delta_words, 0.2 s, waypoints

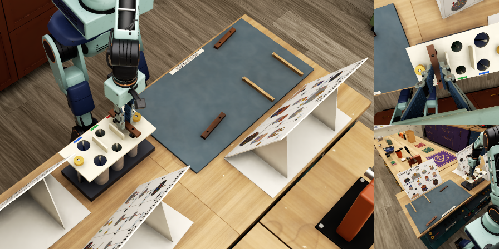R -55 1384 1004, 0 100 0, -68 0 -73, 15. Base. Camera 1539, 7 81 58, 100 -9 0

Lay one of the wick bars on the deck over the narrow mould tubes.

R down 8 tipaway 0 close 6 B500500500
